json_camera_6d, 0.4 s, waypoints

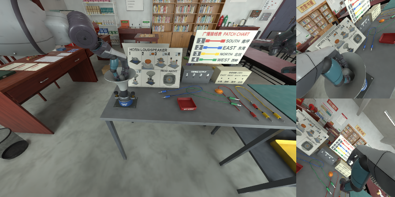R 461 -133 347, 19 43 88, 1 -90 43, 40, tips 22 17 145, 22 99 147, 9 54 93. L -149 -123 548, 0 75 66, -48 58 -66, 26, tips 20 -34 153, 30 -80 154, 5 -81 154. Base. Camera 1274, 0 -75 -66
{"right": {"position": [0.461, -0.133, 0.347], "rotation": [-0.983, 0.072, 0.172, 0.010, -0.901, 0.434], "gripper": 0.040, "thumb": [0.022, 0.017, 0.145], "index": [0.022, 0.099, 0.147], "middle": [0.009, 0.054, 0.093]}, "left": {"position": [-0.149, -0.123, 0.548], "rotation": [0.878, 0.318, -0.358, -0.478, 0.579, -0.661], "gripper": 0.026, "thumb": [0.020, -0.034, 0.153], "index": [0.030, -0.080, 0.154], "middle": [0.005, -0.081, 0.154]}, "base": [0.000, 0.000, 0.000]}

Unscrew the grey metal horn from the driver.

{"right": {"position": [0.461, -0.133, 0.347], "rotation": [-0.982, 0.072, 0.172, 0.010, -0.901, 0.434], "gripper": 0.040, "thumb": [0.021, 0.017, 0.145], "index": [0.021, 0.099, 0.146], "middle": [0.009, 0.054, 0.093]}, "left": {"position": [-0.148, -0.123, 0.549], "rotation": [0.982, -0.121, 0.142, 0.187, 0.648, -0.738], "gripper": 0.011, "thumb": [0.028, -0.074, 0.137], "index": [0.029, -0.056, 0.145], "middle": [0.007, -0.067, 0.149]}, "base": [0.000, 0.000, 0.000]}
